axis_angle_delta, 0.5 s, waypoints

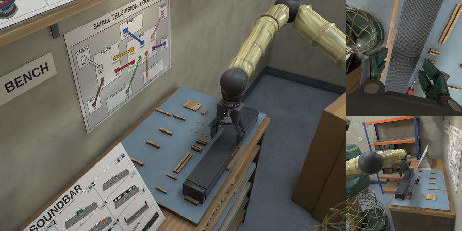R 601 -154 115, -1 0 -100, 93 -37 -1, 86. Base. Camera 631 727 897, 15 -77 -62, -98 -18 -1

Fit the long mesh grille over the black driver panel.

position: -0.9 -2.4 9.7; rotation: -0.97 -0.16 0.21 0.1
base: 0.0 0.0 0.0
